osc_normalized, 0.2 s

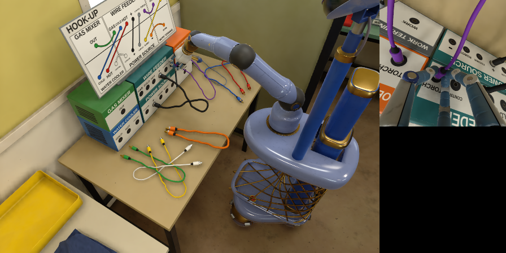R 688 -11 1008, 55 -4 -83, 6 100 0, 10, tips 0 -17 149, 5 9 146, -5 9 146. Base. Camera -33 956 1911, 36 -53 -76, -85 -52 -4

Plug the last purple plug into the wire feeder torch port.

[0.021, 0.001, 0.002, 0.000, 0.002, -0.007, 0.43, 0.000, 0.000, 0.000, 0.000, 0.000, 0.000, 0.000, 0.000, 0.000, 0.000, 0.000, 0.000]
